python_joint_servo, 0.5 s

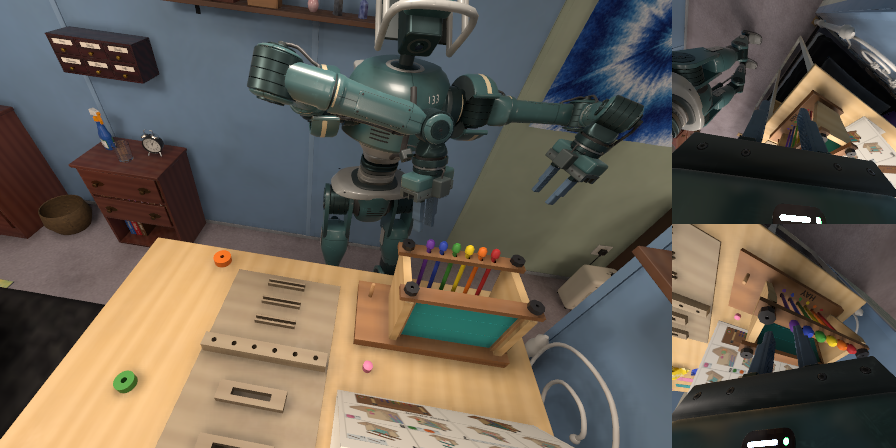R joints 121 22 -106 114 -81 69 -118, 407 -12 269, 28 10 -95, -47 88 -4, 27. L joints 101 83 -78 121 112 -100 -41, 334 324 294, 2 -20 -98, 99 11 -1, 39. Torso joints 507. Base. Camera 869 -304 719, -71 15 -69, 12 99 9
right.servo_j([2.114, 0.377, -1.843, 1.987, -1.416, 1.212, -2.059])
right.gripper.move(0.027)
left.servo_j([1.758, 1.456, -1.356, 2.120, 1.956, -1.750, -0.719])
left.gripper.move(0.039)
torso.move(0.507)
base.move(0.000, 0.000, 0.000)

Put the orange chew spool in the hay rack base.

right.servo_j([2.089, 0.743, -1.912, 2.096, -1.238, 1.282, -2.126])
left.servo_j([1.759, 1.456, -1.356, 2.120, 1.956, -1.751, -0.719])
